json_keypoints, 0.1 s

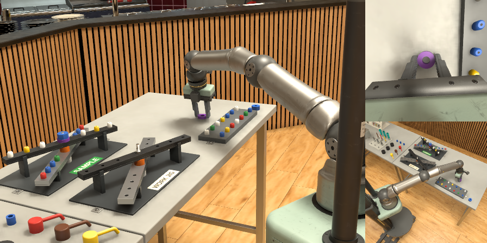R 789 -122 824, 12 -21 -97, -88 -47 0, 36. Base. Camera -646 965 1422, 78 -54 -33, -58 -81 -4
{"arm": {"points": [774.9, -96.8, 940.2, 813.8, -109.3, 823.9, 764.0, -135.6, 823.7]}, "base": [0.0, 0.0, 0.000]}

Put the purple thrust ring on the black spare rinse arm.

{"arm": {"points": [765.7, -81.6, 956.7, 800.2, -96.4, 840.4, 759.2, -118.1, 840.2]}}
